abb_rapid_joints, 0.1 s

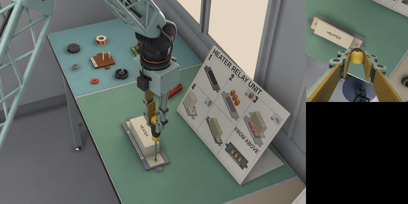R joints 61 35 108 0 38 9, 383 -636 204, 0 0 -100, -94 -34 0, 31. Torso joints 151. Base. Camera -566 -240 1206, 69 -28 -67, -38 -93 0
MoveAbsJ [60.9,34.5,107.9,-0.1,37.7,9.2], vmax, fine, tool0;
g_MoveTo 31.0;
Set_torso [151.3];
Set_base [0.0,0.0,0.0];

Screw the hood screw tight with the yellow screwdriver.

MoveAbsJ [61.0,34.6,107.9,-0.1,37.6,29.1], vmax, fine, tool0;
g_MoveTo 0.2;
Set_base [0.1,0.1,0.0];
